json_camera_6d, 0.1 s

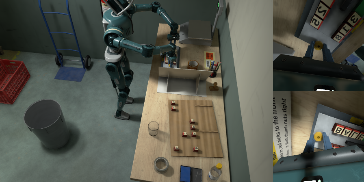R 310 -242 2165, 3 65 76, -34 -71 62, 26. L 360 -462 2354, 3 65 76, -99 13 -7, 26. Base. Camera 1560, -3 -65 -76
{"right": {"position": [0.310, -0.242, 2.165], "rotation": [-0.938, 0.284, -0.199, -0.345, -0.709, 0.615], "gripper": 0.026}, "left": {"position": [0.360, -0.462, 2.354], "rotation": [0.146, 0.751, -0.644, -0.989, 0.129, -0.074], "gripper": 0.026}, "base": [0.000, 0.000, 0.000]}

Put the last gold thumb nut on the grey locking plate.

{"right": {"position": [0.310, -0.237, 2.171], "rotation": [-0.938, 0.283, -0.199, -0.345, -0.709, 0.616], "gripper": 0.000}, "left": {"position": [0.360, -0.458, 2.357], "rotation": [0.146, 0.750, -0.645, -0.989, 0.129, -0.074], "gripper": 0.000}, "base": [0.000, 0.000, 0.000]}
